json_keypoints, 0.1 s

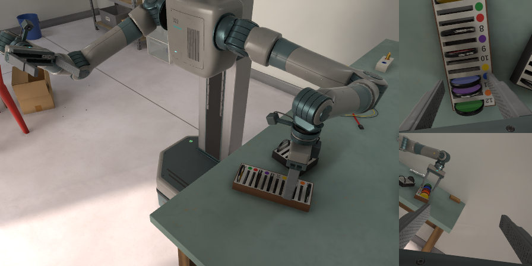R 656 11 281, -13 99 -7, 91 14 40, 128. L 348 645 53, 0 0 -100, -93 -37 0, 78. Camera 949 868 691, -57 -55 -62, -70 72 1
{"right": {"points": [671.3, -108.2, 289.8, 589.1, -0.1, 251.9, 723.4, 21.2, 310.5]}, "left": {"points": [348.4, 644.6, 173.3, 302.7, 626.5, 53.4, 393.4, 663.1, 53.2]}}

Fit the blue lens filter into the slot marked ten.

{"right": {"points": [671.1, -108.0, 289.9, 588.9, 0.1, 252.0, 723.1, 21.3, 310.8]}, "left": {"points": [349.2, 642.6, 161.9, 304.1, 624.0, 41.8, 394.9, 660.5, 41.9]}}
